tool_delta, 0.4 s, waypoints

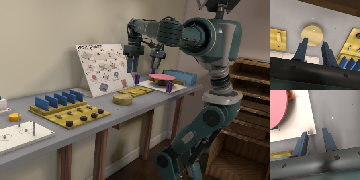R 176 284 1821, -19 94 -27, -83 0 56, 35. L 7 210 1171, 0 100 0, -57 0 -82, 34. Base. Camera 389, 3 25 97, 99 -10 0

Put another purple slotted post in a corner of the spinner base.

R354507453500470499500 L500500500 B500500500
